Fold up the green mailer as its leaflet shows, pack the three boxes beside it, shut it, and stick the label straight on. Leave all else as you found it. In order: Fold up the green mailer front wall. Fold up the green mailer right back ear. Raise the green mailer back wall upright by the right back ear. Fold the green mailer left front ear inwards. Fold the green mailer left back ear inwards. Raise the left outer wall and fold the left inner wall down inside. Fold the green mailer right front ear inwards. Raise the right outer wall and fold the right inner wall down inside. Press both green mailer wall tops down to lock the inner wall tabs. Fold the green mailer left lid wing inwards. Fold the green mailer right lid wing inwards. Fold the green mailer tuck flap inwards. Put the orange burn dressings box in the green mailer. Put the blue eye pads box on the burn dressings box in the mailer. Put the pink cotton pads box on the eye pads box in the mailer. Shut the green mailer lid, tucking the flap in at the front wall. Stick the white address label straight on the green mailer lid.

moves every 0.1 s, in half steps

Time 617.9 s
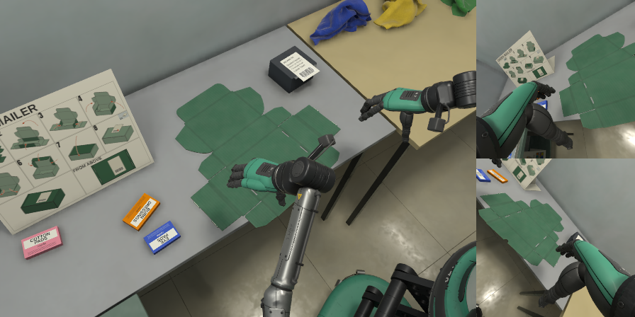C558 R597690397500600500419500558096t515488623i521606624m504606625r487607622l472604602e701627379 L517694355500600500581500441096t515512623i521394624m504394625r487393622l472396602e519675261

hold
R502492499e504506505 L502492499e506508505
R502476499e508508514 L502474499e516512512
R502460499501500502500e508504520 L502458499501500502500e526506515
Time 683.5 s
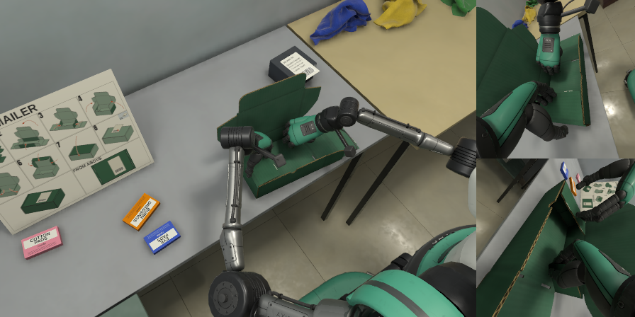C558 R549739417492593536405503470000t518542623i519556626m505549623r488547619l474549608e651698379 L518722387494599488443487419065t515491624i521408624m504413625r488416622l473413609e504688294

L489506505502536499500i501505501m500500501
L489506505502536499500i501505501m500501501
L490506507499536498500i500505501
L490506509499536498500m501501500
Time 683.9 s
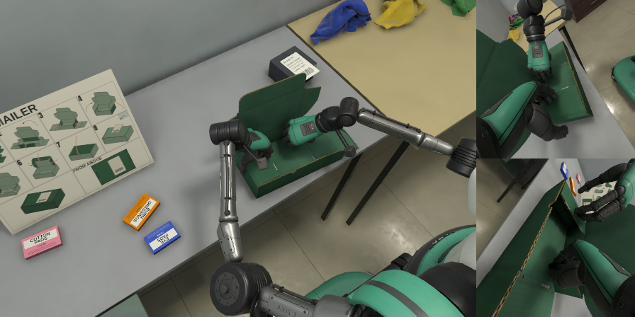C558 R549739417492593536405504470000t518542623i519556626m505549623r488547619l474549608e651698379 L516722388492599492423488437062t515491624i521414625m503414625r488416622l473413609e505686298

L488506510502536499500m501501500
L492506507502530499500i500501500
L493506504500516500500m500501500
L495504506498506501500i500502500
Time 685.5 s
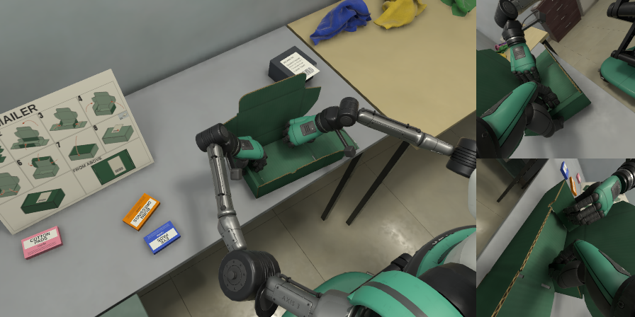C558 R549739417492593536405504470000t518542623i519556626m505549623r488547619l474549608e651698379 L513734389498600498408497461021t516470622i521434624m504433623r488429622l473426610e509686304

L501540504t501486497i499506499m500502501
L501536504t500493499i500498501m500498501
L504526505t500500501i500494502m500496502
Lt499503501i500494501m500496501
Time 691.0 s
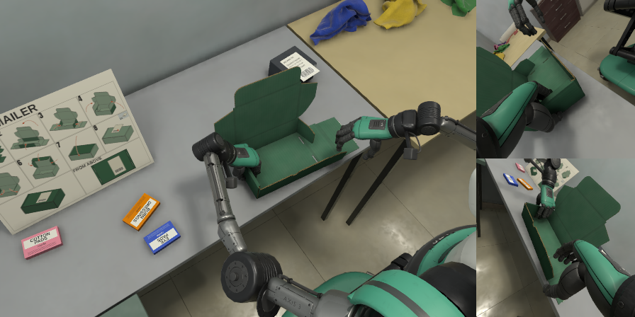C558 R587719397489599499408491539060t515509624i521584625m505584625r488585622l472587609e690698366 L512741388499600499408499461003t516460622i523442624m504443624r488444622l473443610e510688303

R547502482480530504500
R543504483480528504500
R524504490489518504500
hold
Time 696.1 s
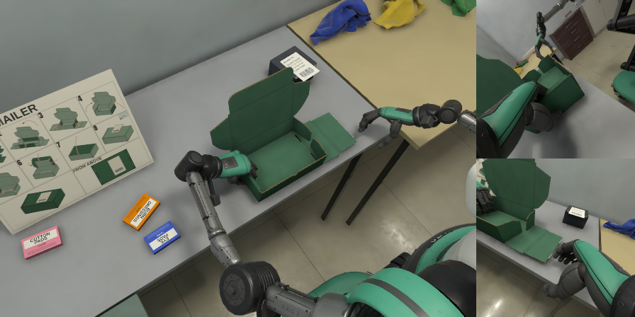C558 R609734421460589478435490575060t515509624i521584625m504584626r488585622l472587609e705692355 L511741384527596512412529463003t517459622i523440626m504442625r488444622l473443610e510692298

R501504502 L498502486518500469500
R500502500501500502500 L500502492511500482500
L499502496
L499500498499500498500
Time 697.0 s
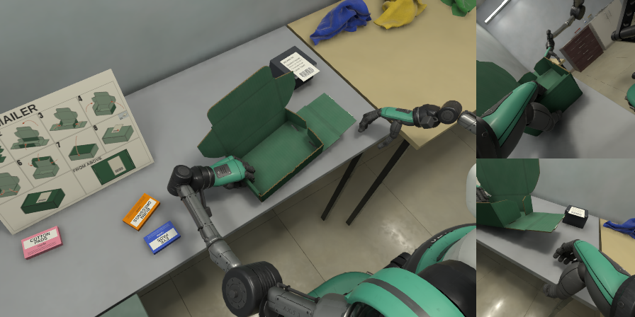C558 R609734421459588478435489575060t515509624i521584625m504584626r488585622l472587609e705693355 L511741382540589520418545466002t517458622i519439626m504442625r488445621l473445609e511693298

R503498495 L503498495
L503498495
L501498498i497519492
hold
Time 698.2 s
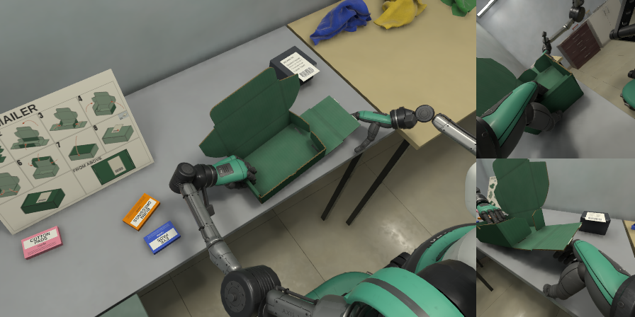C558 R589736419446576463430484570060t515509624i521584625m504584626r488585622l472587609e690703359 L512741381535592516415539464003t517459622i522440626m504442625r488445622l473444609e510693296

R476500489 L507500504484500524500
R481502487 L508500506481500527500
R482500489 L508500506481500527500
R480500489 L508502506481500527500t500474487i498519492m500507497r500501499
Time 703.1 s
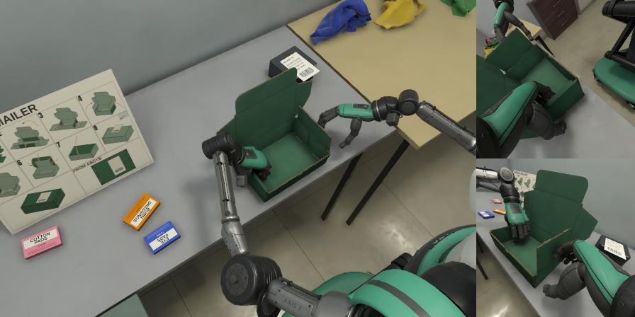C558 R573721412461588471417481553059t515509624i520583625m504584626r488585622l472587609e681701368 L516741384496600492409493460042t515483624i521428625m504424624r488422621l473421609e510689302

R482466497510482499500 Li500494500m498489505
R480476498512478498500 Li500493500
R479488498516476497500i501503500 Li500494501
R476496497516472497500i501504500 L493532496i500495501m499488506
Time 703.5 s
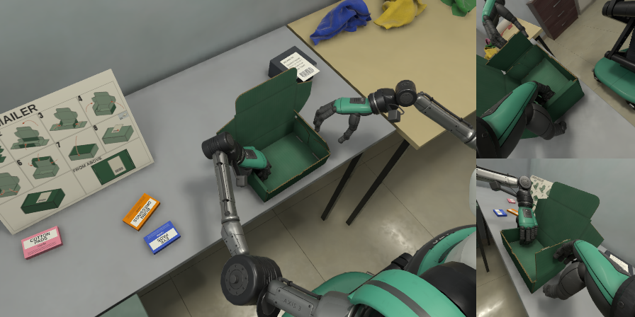C558 R570716411467591475410477536060t515509624i521583625m504584626r488585622l472587609e677699373 L516741384496600492408493460044t515483624i521424625m504423624r488422621l473421609e510689302

R476504497515470495500
R477506499517470495500
R478508503517470495500 Li501498500
R480510504515470493500
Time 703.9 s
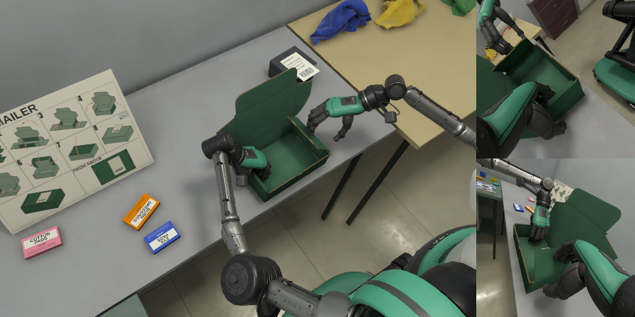C558 R566717410475595481403477512060t515509624i521584625m504584626r488585622l472587609e671697377 L516740385496600492408493460045t515483624i521421626m504424625r488422621l473421609e510689302

R483510505514470492500i501503500 Li501500500m498487504
R483512505514468492500 Li500501500
R483512507514468492500 Lm498486504
R483512507514470492500 Li500502500
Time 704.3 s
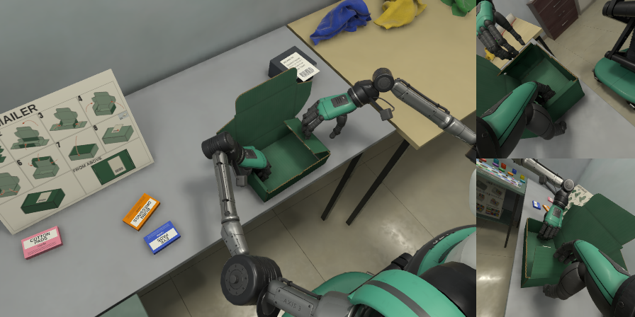C558 R564718411485598486403483486061t515509624i521585625m504584626r488585622l472587609e664695381 L516740384496600492409493460046t515483624i521420626m504424625r488422621l473421609e510689302

R483514507512470492500 Li500503500
R483514507510468493500i501501501 Lm498486505
R484512509510468493500 Li499504500
R485512507510468491500 Li499504500m497485505
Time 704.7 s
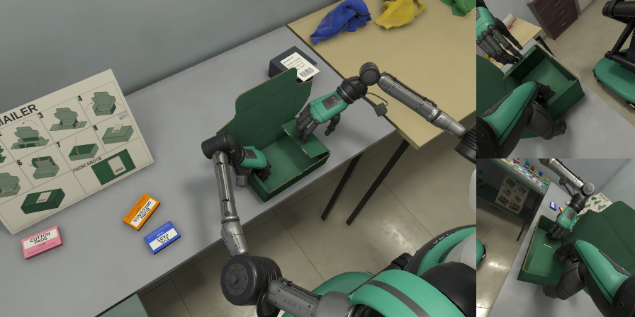C558 R561720412491599491407488464061t515509624i522586626m504584626r488585622l472587609e655691384 L516740384496600492409493460045t515483624i521422626m504423625r488422621l473421609e510689302

R486514508510468491500i500499500
R486514508510470493500
R490510507506480494500 Li500499500
Ri499498499
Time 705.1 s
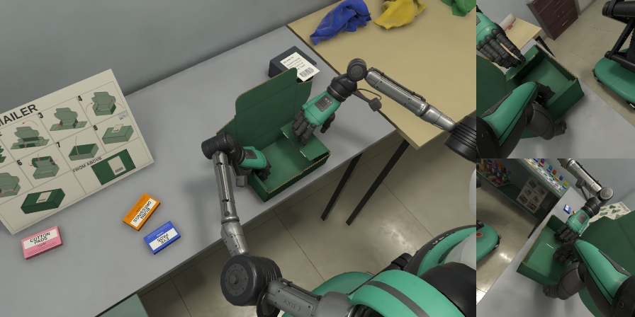C558 R559722412497600497417496445060t515509624i522586626m504583625r488585622l472587609e648688387 L516740384496600492408493460044t515483624i521424626m504423625r488422621l473421609e510689302

hold
Rm501501500 Lm498485505
R495506504t500503500i500497500m501497500r500497500l500495500 Lm498484504
R490518503501494498500t500509500i500492500m500491500r500492500l500490500
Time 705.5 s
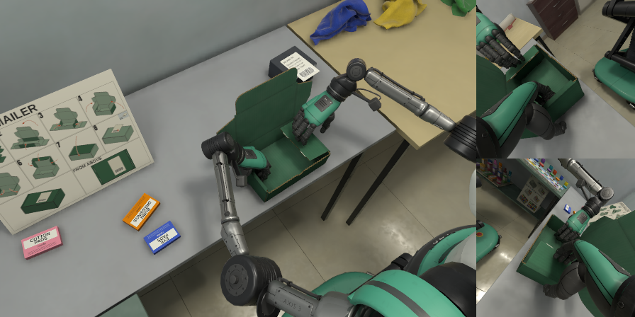C558 R559722412497600497417496444057t515511624i521582625m504582625r488583622l472583609e647688387 L516740384496600492408493460044t515483624i521424626m504423625r488422621l473421609e510689302

R486530502503486495500t500512500i500488500m500488500r500488500l500489500
R487536504503486495500t500503500i500498500m500499500r500494500l500496500
R492536507501490496500t501513498i500494499m500496499r500495500l500497500
R496536507t502526494i500488498m500494499r500497500l500497500
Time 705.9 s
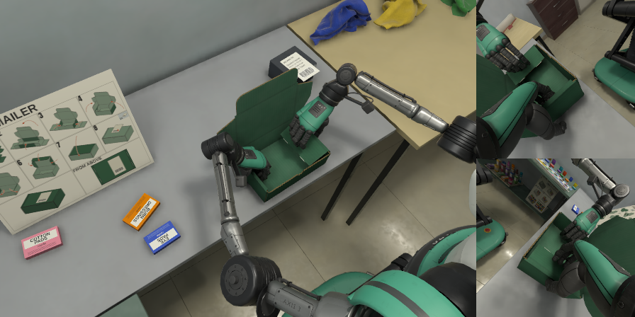C558 R558728412500600498422499437039t516521624i521574625m504575624r488573622l472575609e643687386 L516740384496600492409493460045t515483624i521423626m504422625r488422621l473421609e510689302

R498536507t503534489i499482496m500490498r500497500 Li501500499
R499540504500500500500t502530490
R496542501t502524492i500488497m500494499r500495500l500495500 Lm499485505
R496544501t501515496i500494499m500499500 Li500500501
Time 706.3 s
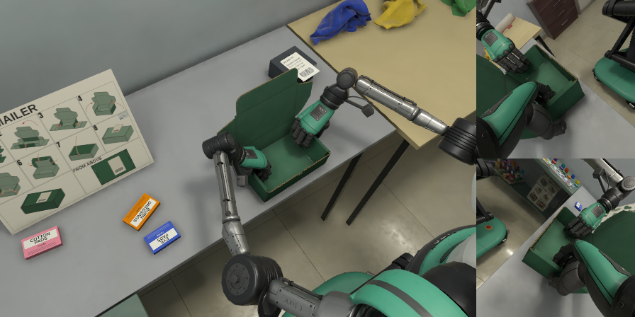C558 R560734414500600499422500437016t516532621i521561622m504565623r488569622l472570609e643688385 L516740384496600492409493460044t515483624i522423625m504424625r488422621l473421609e510689302

R497542503t500507499i500501501m500502501
R499534502t500502501i500504502m500504502
Rt500498501i500504501 Lm499483505
Rt500497501i500503501m500503501 Lm498484504
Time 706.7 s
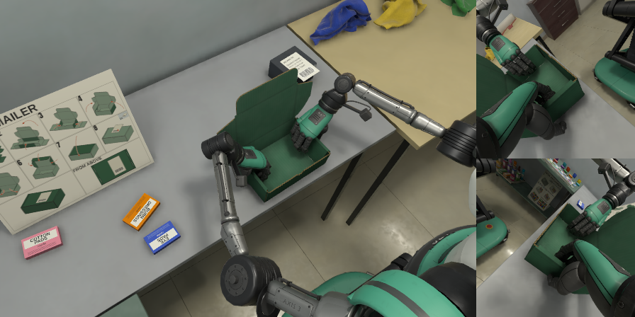C558 R559738414500600499422499437024t516529623i521567624m504569625r488567622l472569609e643690385 L516740384496600492409493460045t515483624i522423626m504423625r488422621l473421609e510689301

R495506504t500499501i500499501m500499501r500497500l500497500 Lm498484504
Rt500499501i500498500 Li499501499
Rt500501501m500498500 Li499502499
R499504504t501511497i500493498m500497498
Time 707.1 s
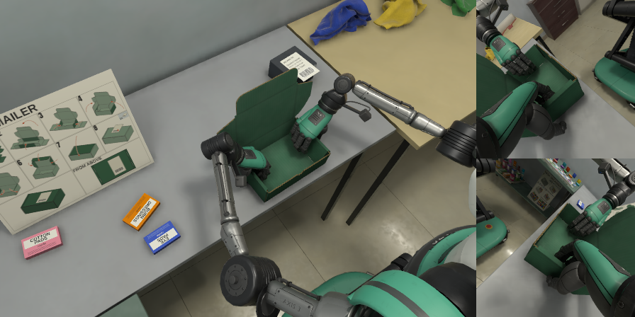C558 R559738413500600499422499437024t516528624i521567625m504567625r488564622l472566609e643690385 L516740384496600492409493460045t515483624i521424625m504422625r488422621l473421609e510689301

R500504506t502523492i500487496m500494497 Li500499500
R500504508t503530487i500483494m500492497
R500502506t503527489i499484495
R499502504t503526489i499483494m500494498r500497500l500497500 Lm498485505
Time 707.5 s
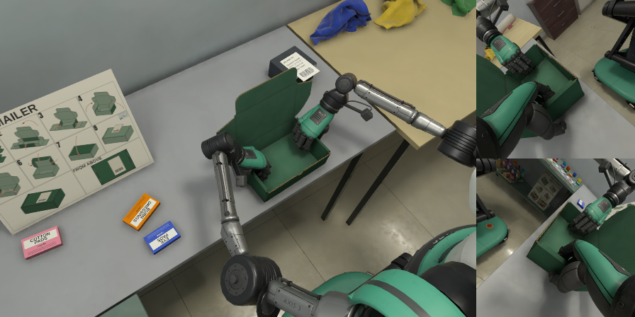C558 R561739415500600499422499437008t516538621i520560623m504561622r488564622l472566609e643690385 L516741384496600492409493460045t515483624i521423625m504423624r488422621l473421609e510689301

R499500502i499484495m500494499r500496500l500496500
Rt504522490i500486495m500495500r500496500l500496500
R496498501t504523490i500484495r500497500l500497500
R499500502t504524489i500484494m500495499r500497500l500497500
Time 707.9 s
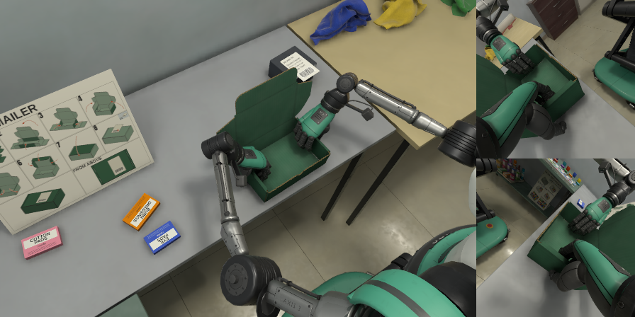C558 R561738415500600499422499437004t516540622i521559624m504559623r488559622l472561609e644690385 L516740384496600492408493460045t515483624i521423625m504423625r488422621l473421609e510689302

Rt504525488i499482493m500494498r500497500l500497500
R499502502t504525488i498481492m501492497r500496499l500497500
Rr500494498
hold
Lm497486505
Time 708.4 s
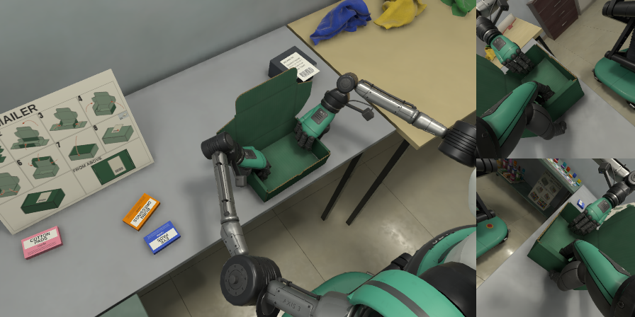C558 R561738415500600499422499437003t515540622i519558624m505558624r487557622l473557609e644690385 L516740384496600492408493460045t515483624i521423625m504422625r488422621l473421609e510689301

Rt504522490i500484493m500494497r501496498 Lt500501500i500499500m497484504r500499500l500499500
R499500502501500498500t502510497i500493498m500497499r500498499 L494532495495494504500
Rt500499500i500501500m500501500r500501500 L494530495497490503500
R499498504503500495500l500502500 L494530495499490504500
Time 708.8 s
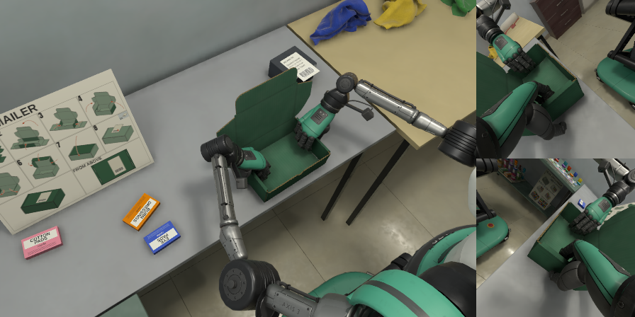C558 R561738415501600500422501437007t515538623i519560625m504559624r487558622l473557609e644690385 L516741384497600494410494457047t515483624i521423625m504421625r488422621l473420609e509690300

R497498505t500499500i500502500m500502500r500502500l500503500 L495528497499490504500
R497494503501502498500t500498500i500501500m500502500r500502500l500503500 L495522497499488504500
R497490503501502498500t500495500i500504500m500504500r500505500l500505500 L497514497499488502500
R499480502502504499500t500487501i501511500m500510500r501509499l499513500 L497500497498488501500m498490504
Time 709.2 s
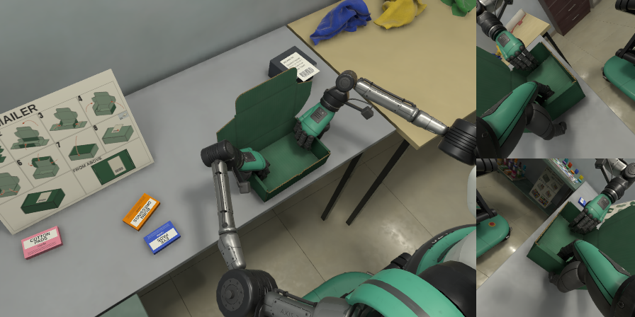C558 R561736415503600501422504438015t515534622i519564625m504563624r487562622l473563609e644689385 L515740384497600497414496450050t515483624i521423625m503414627r488422621l473420609e508692295

R498470501500506500500t500482502i501517500m500515501r501513499l499514501 L497480497500490500500m499493503
R500462500496506501500t500485501i501511500l500513500 L499458496502490499500
R500452500497508503500t500491501r500510500l501509500 L501440496501490498500m502509498
R498452499497512505500 L503440497501488496500m502513496
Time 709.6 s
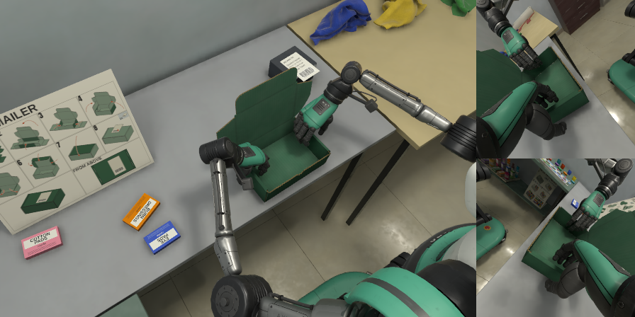C558 R561727415502600500418501442045t515517624i520577625m504577625r488576621l473579609e646688386 L515730383499600498418498443050t515484624i521423625m503414628r488422621l473420609e506691292

R495456497496514507500l500502500 L502444501505486494500
R488464495493518511500r500501500e518500503 L507454508508482491500m500505498
R479470492492522515500 L515464516511478488500
R471474488491526517500 L522472523512474486500m500501500
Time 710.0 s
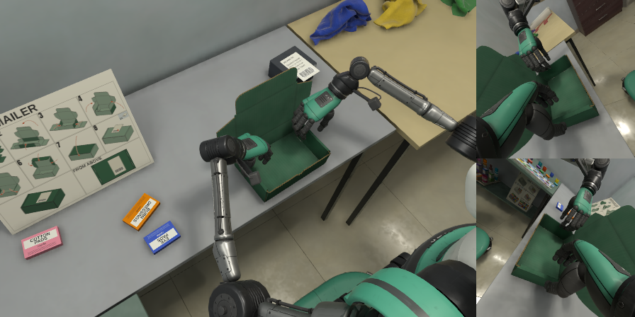C558 R558720414494600496412493453046t515516625i521577625m504577625r488578621l473580609e650688387 L517722385505600503426506433047t515484624i521423625m504422625r488422621l473420609e505691289

R469476488489528520500 L520476525514474485500
R479486492493518512500 L515486516511482488500
R493496496497506505500
hold
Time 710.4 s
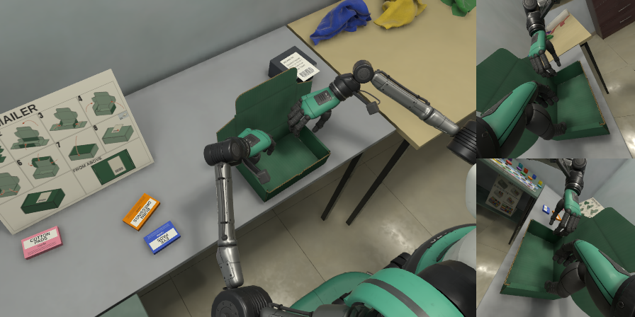C558 R553716412484598492408483466046t515516625i521577625m504577625r488578621l472580609e651691385 L520718389512599512436517425046t515484624i521423625m504422625r488422621l473420609e506694287

hold
R501510502 L499510504
R499520502 L500518506
R497524503 L500522508
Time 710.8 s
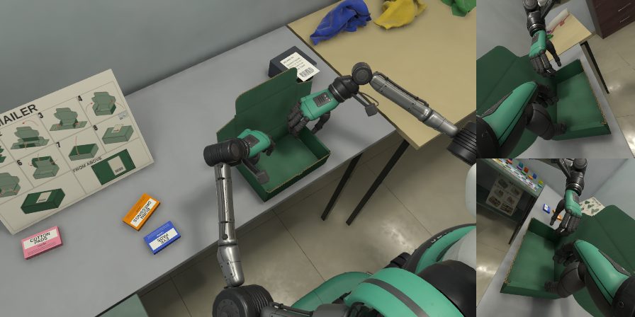C558 R553719413484598492408482466046t515516625i521577625m504577625r488578621l472580609e651691384 L520721390512599512436517425046t515484624i521423625m504422625r488422621l473420609e506694287

R499522502500502500500 L500520506
R498514501 L501512504
R500506500
Lt500502501
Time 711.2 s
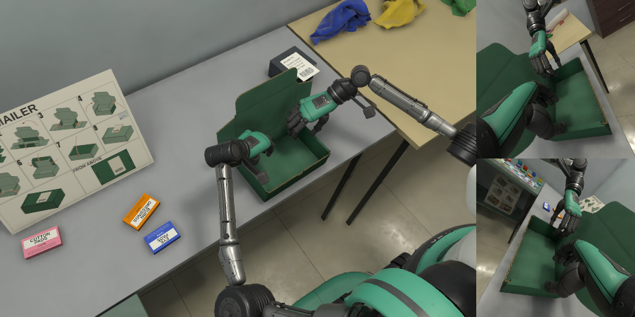C558 R553721413484598493407483467046t515516625i521577625m504577625r488578621l472580609e651692384 L521723391512599512436517425045t515483624i521423625m504422625r488422621l473420609e507695288

hold
Rt500499500
hold
R499508498 L498506501t499503500
R499514498 L498512501
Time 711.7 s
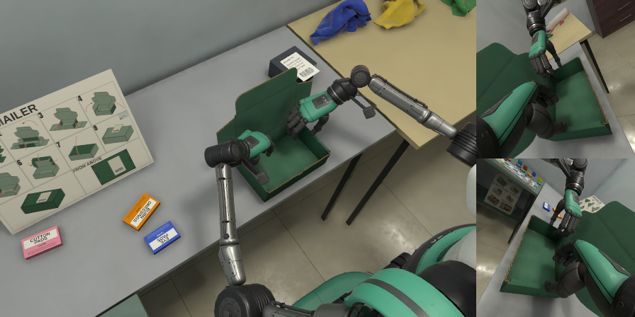C558 R553721413484598493407483467046t515516624i521577625m504577625r488578621l472580609e651692384 L521723391512599512436517425044t515482624i521423625m504422625r488422621l473420609e507695288

R500518500 L500516500t499504500
R500522500 L498518501t499505500
R500524500t500498500 L496520501t499507501
R499526498t500497500 L496520499t499508501
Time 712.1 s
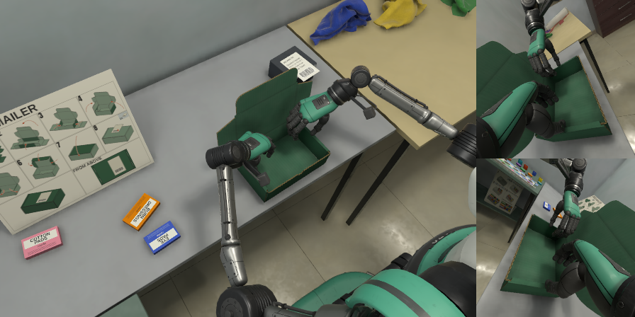C558 R553721413484599493407483467044t515518624i521577625m504577625r488578621l472580609e651692384 L521725391512599512436517425041t515478624i521423625m504422625r488422621l473420609e508695288

Rt500496501 L496520499t499510501
R498528499 L496520499t499512501
Rt500495501 L494518500t499514500
Rt500494501 Lt498516500
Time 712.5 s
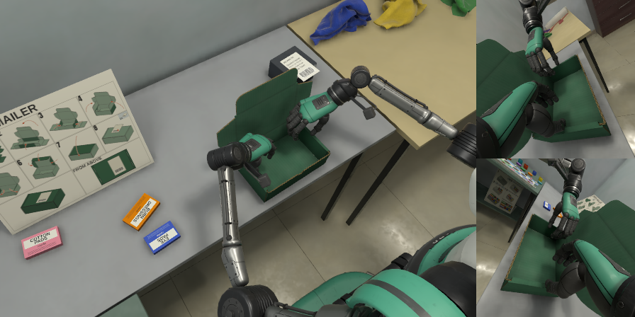C558 R553722413485599493407483467044t515518623i521577625m504577625r488578621l472580609e650692384 L522726391512599512436517425040t517477624i521423625m504422625r488422621l473420609e508696288

L491514499t498517500
Rt499493502 Lt497518500
Lt497519500
Rt499492502 Lt497521500
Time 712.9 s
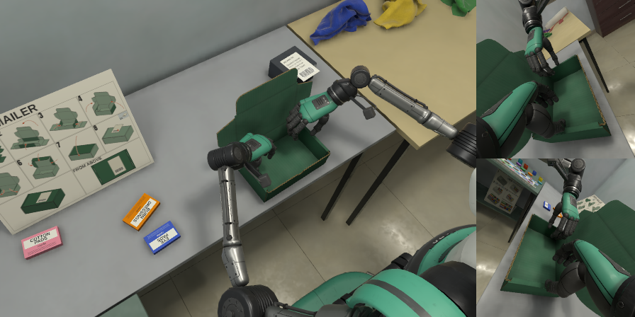C558 R553721413485599493407483467044t515518624i521577625m504577625r488578621l472580609e650692384 L522726391511599512436516425040t516478624i521423625m504422625r488422621l473420609e508696288

R500530500 L489514497t497522500
R500534500t499491501 L489520497t497523500
R500538500 L489526497t497524500
R498540501t499490501 L486532496t496524500
